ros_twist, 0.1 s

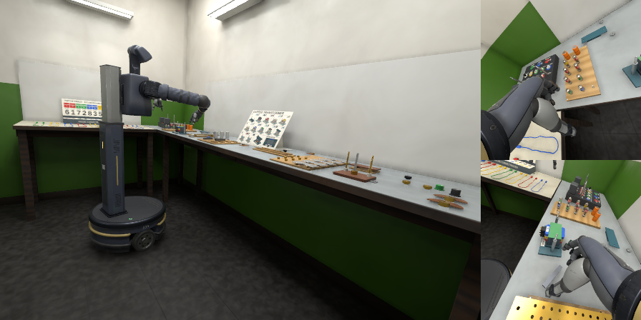R 535 -38 930, -34 13 -93, 35 94 1, 65, tips 15 -7 124, 15 101 125, 6 43 74, -10 40 66, -22 39 60. L 454 395 1027, 0 0 -100, -99 -15 0, 62, tips 15 5 125, 15 -99 126, 6 -44 74, -10 -40 66, -21 -39 60. Base. Camera -721 -1656 1025, 76 62 -19, 64 -76 8

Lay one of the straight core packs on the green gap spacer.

right_twist: {linear: {x: 0.010, y: 0.004, z: -0.077}, angular: {x: 0.32, y: 0.54, z: -0.92}}
right_gripper: {position: 0.064}
right_thumb: {thumb_x: 0.000, thumb_y: 0.000, thumb_z: 0.000}
right_index: {index_x: 0.000, index_y: 0.000, index_z: 0.000}
right_middle: {middle_x: 0.000, middle_y: 0.000, middle_z: 0.000}
right_ring: {ring_x: 0.000, ring_y: 0.000, ring_z: 0.000}
right_little: {little_x: 0.000, little_y: 0.000, little_z: 0.000}
left_twist: {linear: {x: 0.000, y: 0.000, z: 0.000}, angular: {x: 0.00, y: 0.00, z: 0.00}}
left_gripper: {position: 0.061}
left_thumb: {thumb_x: 0.000, thumb_y: 0.000, thumb_z: 0.000}
left_index: {index_x: 0.000, index_y: 0.000, index_z: 0.000}
left_middle: {middle_x: 0.000, middle_y: 0.000, middle_z: 0.000}
left_ring: {ring_x: 0.000, ring_y: 0.000, ring_z: 0.000}
left_little: {little_x: 0.000, little_y: 0.000, little_z: 0.000}
cmd_vel: {linear: {x: 0.000, y: 0.000}, angular: {z: 0.00}}
